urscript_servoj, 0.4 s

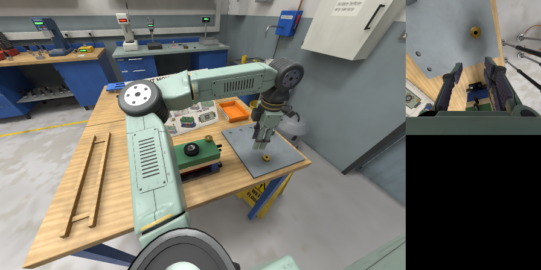R joints -7 112 77 105 65 96 7, 515 -348 128, 0 0 -100, -95 33 0, 46. Torso joints 620. Base. Camera 234 -28 496, 69 -24 -68, -33 -94 0
servoj([-0.1228, 1.9593, 1.3439, 1.8374, 1.1371, 1.6754, 0.1216])
rq_move(157)
set_torso([0.620])
set_base([0.000, 0.000, 0.0000])

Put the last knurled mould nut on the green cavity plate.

servoj([0.0511, 1.8926, 1.4536, 1.7827, 1.2371, 1.6079, -0.2746])
set_base([0.000, 0.000, -0.0001])
